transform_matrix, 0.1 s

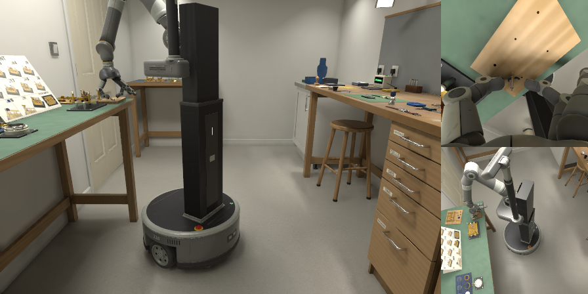R 436 159 911, 0 -4 -100, -23 -97 4, 36, tips 0 -31 158, 30 125 157, 0 29 160, -30 125 157. Base. Camera -1026 1202 1130, 53 -79 -30, -83 -56 0
matrix: 0.974 -0.227 -0.002 0.436 -0.227 -0.973 -0.036 0.159 0.007 0.036 -0.999 0.911; gripper: 0.036; thumb: 0.000 -0.031 0.158; index: 0.030 0.125 0.157; middle: 0.000 0.029 0.160; ring: -0.030 0.125 0.157
base: 0.000 0.000 0.000

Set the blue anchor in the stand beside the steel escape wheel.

matrix: 0.974 -0.227 0.001 0.436 -0.227 -0.973 -0.036 0.159 0.009 0.035 -0.999 0.901; gripper: 0.037; index: 0.030 0.125 0.156; ring: -0.030 0.124 0.157
